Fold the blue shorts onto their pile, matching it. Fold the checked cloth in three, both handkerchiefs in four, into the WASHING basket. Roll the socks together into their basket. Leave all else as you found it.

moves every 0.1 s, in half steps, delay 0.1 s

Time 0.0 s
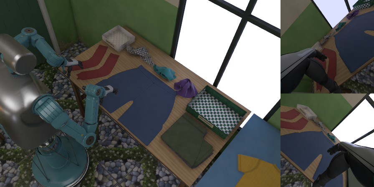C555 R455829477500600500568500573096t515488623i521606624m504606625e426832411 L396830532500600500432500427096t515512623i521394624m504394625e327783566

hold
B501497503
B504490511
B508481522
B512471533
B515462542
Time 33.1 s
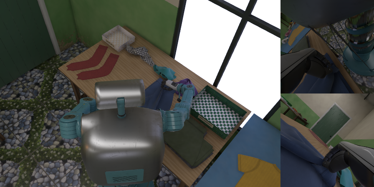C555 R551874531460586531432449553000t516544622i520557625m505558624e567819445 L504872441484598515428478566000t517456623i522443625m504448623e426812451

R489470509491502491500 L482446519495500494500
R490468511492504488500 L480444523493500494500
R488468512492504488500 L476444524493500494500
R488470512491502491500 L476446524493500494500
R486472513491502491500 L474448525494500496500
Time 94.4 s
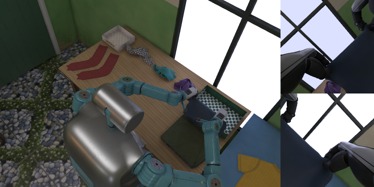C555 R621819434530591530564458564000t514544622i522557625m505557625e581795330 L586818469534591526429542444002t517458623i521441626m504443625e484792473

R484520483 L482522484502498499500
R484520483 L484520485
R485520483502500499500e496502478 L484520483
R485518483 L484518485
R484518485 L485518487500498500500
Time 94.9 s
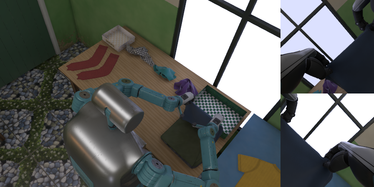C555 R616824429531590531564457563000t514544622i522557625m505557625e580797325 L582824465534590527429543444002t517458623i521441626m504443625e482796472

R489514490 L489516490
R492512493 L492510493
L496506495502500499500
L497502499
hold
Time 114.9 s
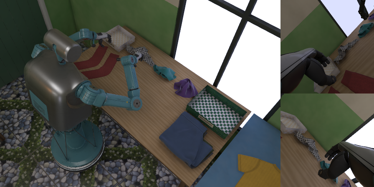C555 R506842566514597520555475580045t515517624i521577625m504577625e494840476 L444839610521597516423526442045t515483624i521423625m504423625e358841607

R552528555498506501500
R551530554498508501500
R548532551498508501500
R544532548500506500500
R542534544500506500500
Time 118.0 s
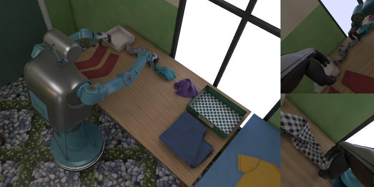C555 R534881596503600504572495569037t515521624i521572625m504574625e481827514 L443839610521597516423526442045t515483624i521423625m504423625e358841607

Rt501510498i500494499m500495499
Rt500499501i500500501m500498500
Rt499497501
Rt499495502i500502501m500500501
Rt499494502
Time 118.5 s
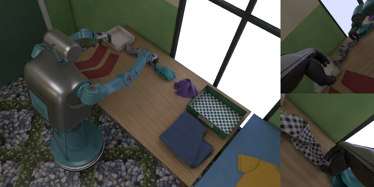C555 R534881596504600504572495569020t516532622i521566625m504569624e481828513 L444839610521597516423526442045t515483624i521423625m504423625e358841607

Rt499493502i500502501
R501504497t499496501i500500501m500498500
Rt499500500i500499500m500499500
Rt500505499i500495498m500498499
Rt500507498i500494498m500498499
Rt500508498m500497499
Rt501513496i500492498m500496499
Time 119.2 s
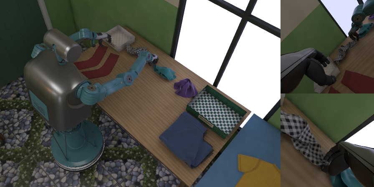C555 R534881596504600504572495569014t516536622i521563624m504566624e481828513 L444839610521597516423526442045t515483624i521423625m504423625e358841607

Rt502518493i499488496m500494498
Rt503523490i499484494m501491497
Rt502521490i499484494m501492498
Rt503522489i500482493m500493498
Rt503523488i500480492m500493498
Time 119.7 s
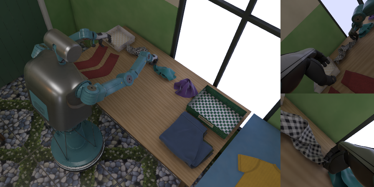C555 R534881596504600504572495569000t517544620i521559624m505560623e481828513 L444839610521597516423526442045t515483624i521423625m504423625e358841607

Ri499479491m500492497
Rt502524487m500491497
Rt501526486i494479491m500490496
Rm500489496
Rt500527485
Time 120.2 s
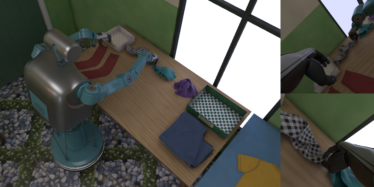C555 R534881596504600504572495569000t520545620i530556624m504557623e481828513 L444839610521597516423526442045t515483624i521423625m504423625e358841607

Rt500527485m501490496
Rt504518490i491483492m501494498
hold
Ri494484492m501492497
Rt507514492i497480490
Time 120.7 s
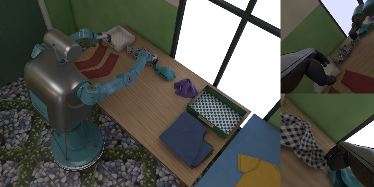C555 R534881596504600504572495569000t511559615i521553623m502556624e481828513 L444839610521597516423526442045t515483624i521423625m504423625e358841607

hold
Rm503490495
hold
Ri498488493m501490495
hold
hold
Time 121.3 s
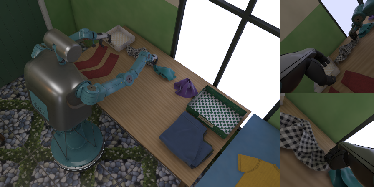C555 R534881596504600504572495569000t514561615i521545620m504555624e481828513 L444839610521597516423526442045t515483624i521423625m504423625e358841607

hold
R497492499
R497484499
R498476496501500497500
R497468497
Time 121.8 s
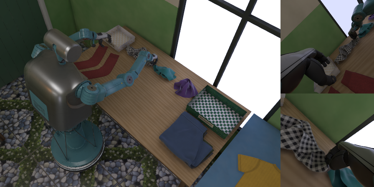C555 R534879596504600504572494569000t513561615i521545620m503555623e482829511 L444839610521597516423526442045t515483624i521423625m504423625e358841607

R494464496503500497500
R491464495
R489466494504498498500
R490462493503498497500e516504477
R488464492503496497500
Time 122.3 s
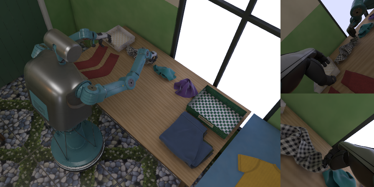C555 R532870595507600507572490569000t513561615i521545620m503554623e485831506 L444839610521597516423526442045t515483624i521423625m504423625e358841607

R483466492503496497500
R481468491505496496500
R480466490
R480468490504496498500
R480474490504496498500
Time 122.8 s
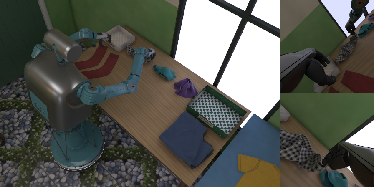C555 R528861593510599510569486571000t513561615i521545620m503555623e487833502 L444839610521597516423526442045t515483624i521423625m504423625e358841607

R483480492503498497500
R489484494
R492492497
hold
hold
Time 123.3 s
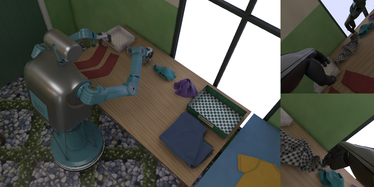C555 R524856591512599512568483571000t513561615i521545620m503555623e488835499 L444839610521597516423526442045t515483624i521423625m504423625e358841607

hold
hold
R495486498502498499500
R489472494505498497500
R484458490506498495500
R479448488507498492500
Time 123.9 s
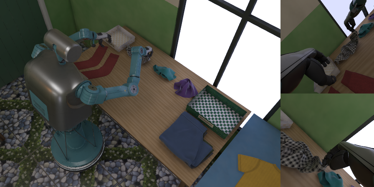C555 R522851590514598515567479572000t513561615i521545620m503554623e489835497 L444839610521597516423526442045t515483624i521423625m504423625e358841607

R475438485507498492500
R475436483507498492500
R475432485509498491500
R475432485509498491500e514484491
R475432485509496491500
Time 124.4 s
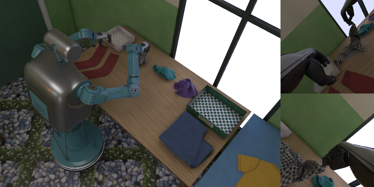C555 R516833586521595524563468571000t513561615i521545620m503554623e492833494 L444839610521597516423526442045t515483624i521423625m504423625e358841607

R477432484509496491500
R482430484510498493500
R482430484510498493500
R482430484509498491500
R483432482511498491500
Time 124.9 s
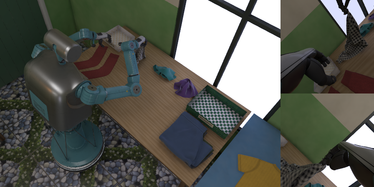C555 R511817582527591532559458569000t513561615i521545620m503554623e494830494 L444839610521597516423526442045t515483624i521423625m504423625e358841607

R483432482513498490500
R485432483513498490500
R486430484513498490500t502481510i500510505m501501502
R484430483513498490500t502483510i500507505m501498502
R484432483511498491500t502483509m501497501e510470502
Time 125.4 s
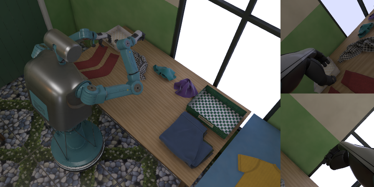C555 R507796578535582544552443564000t513559617i521550624m503555625e496823495 L444839610521597516423526442045t515483624i521423625m504423625e358841607

R486430484511498491500i500500502m501495500
R486430484513498490500t502489504i499500499m501497498
R488446488509498491500t501488504i500500501m501497498
R495476494505500496500
Rt500489504i501501501m501497499
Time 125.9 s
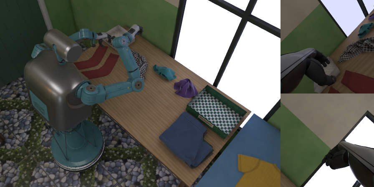C555 R504781575541575551547434559000t514557618i522551626m503553626e498817496 L444839610521597516423526442045t515483624i521423625m504423625e358841607

Rt500489503
R501504497498500501500t499490503i501500500
R505518491495500503500t499490503
R508536483494498505500i502504501m500500499
R512552474491498509500t498487504m500502500
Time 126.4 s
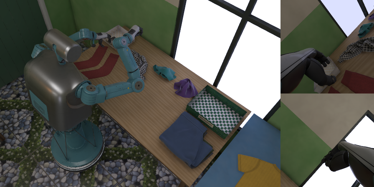C555 R505785573539578550548437561000t514555617i524550626m504551625e498819494 L444839610521597516423526442045t515483624i521423625m504423625e358841607

R516564468487498510500t497482504i502507501m500505500
R516574464484496512500t497479504i502512502m500508501
R517578461482496513500i503511502m500507501
R520578462482498513500t496478505i502514503m500509502
R520578462484498512500t498486504i502510502
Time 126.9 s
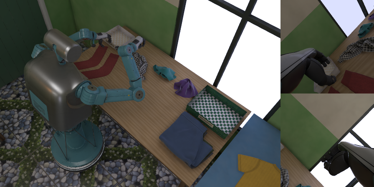C555 R509805563529587539552451570006t511536620i525556627m503558625e499829482 L444839610521597516423526442045t515483624i521423625m504423625e358841607

R518580463484496512500t501493502i500509501m500505500
R517580461484496512500i499506500
R520578462484498512500t502497501i499506499m500504499
R520578462481498511500t502499501i499504498m501502500
R520578462484496512500t502497501i499506498m501504500
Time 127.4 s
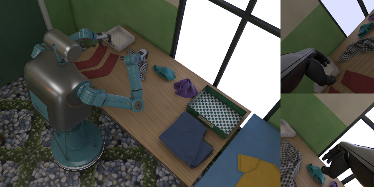C555 R513826552519595525554469578020t513529622i524563627m504564625e498837467 L444839610521597516423526442045t515483624i521423625m504423625e358841607

R518578463484496512500i498505499
R517572466484498512500t501497501i498504500m500504500
R514564469486498509500t501497501i499503499m500503500
R511550477490498507500
R508534483492498506500t501499501i499501499
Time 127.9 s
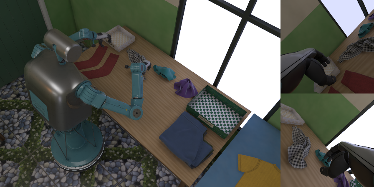C555 R517844543509599513554484582029t514525624i522569626m504569625e495840456 L444839610521597516423526442045t515483624i521423625m504423625e358841607

R505516491
hold
hold
R500502504500494500500
R497506508500488500500
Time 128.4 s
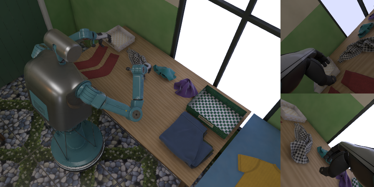C555 R518846542507599512553486584030t515524624i521569625m504569625e495841455 L444839610521597516423526442045t515483624i521423625m504423625e358841607

R499512512498480501500
R498514514498474501500t500501500
R499516516497470499500i500499500m500499500
R497516517497468499500i501500500
R497518517498466501500i500499500
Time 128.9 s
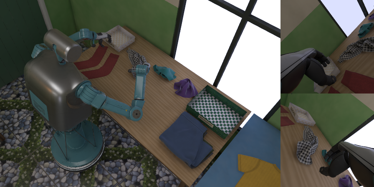C555 R517850546505599511531488594029t515525624i521569625m504569625e495840456 L444839610521597516423526442045t515483624i521423625m504423625e358841607

R496520515498466501500t500501500
R496520515497466499500
R496520515497468499500
R497520517498468501500m500499500
R496520515498466501500
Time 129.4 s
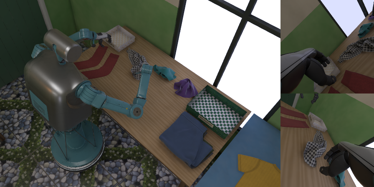C555 R516855550502600510504490599027t515526624i521568625m504568625e496840459 L444839610521597516423526442045t515483624i521423625m504423625e358841607

R498520514497466499500i500499500
R497522512497466499500i501500500
R497522512497468499500t500501500i500499500
R495522513496468500500i500501500
R495520513496466502500t500504499i500498499m500499499
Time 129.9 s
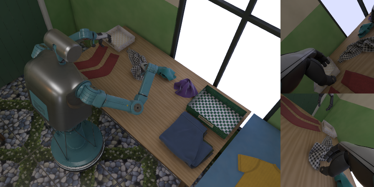C555 R515861554499600507470493595026t515527624i521567625m504567625e497838468 L444839610521597516423526442045t515483624i521423625m504423625e358841607

R497522512498466501500t500501500i500499500m500499500
R497524512497468499500
R497522512497468499500
R494524511497466499500t500499500
R494526511499466498500
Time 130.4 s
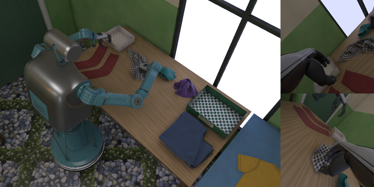C555 R513868557497600504442495581024t515528624i521567625m504566625e496836478 L444839610521597516423526442045t515483624i521423625m504423625e358841607

R494526511499466498500
R496526511499468498500
R497526508497468499500
R499524507497470499500
R498522505499480498500
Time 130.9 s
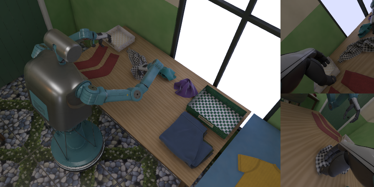C555 R512874559497600502421496561025t515527624i521567625m504566625e495832490 L444839610521597516423526442045t515483624i521423625m504423625e358841607

R498520501
R499518498
R500518500
R501518502
R500516500
